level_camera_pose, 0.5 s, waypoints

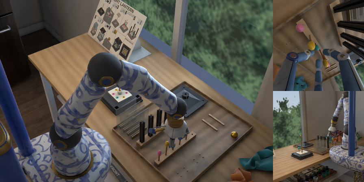R 153 1026 812, 7 97 24, 30 -25 92, 28, tips 0 -22 147, 19 11 147, -19 11 147. Base. Camera 1135, 0 68 73, 100 0 0
R538756453507597524530475592028t500500500i500500500m500500500 B500500500

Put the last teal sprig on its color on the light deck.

R538766453507597523530476592028t500501500m500499500
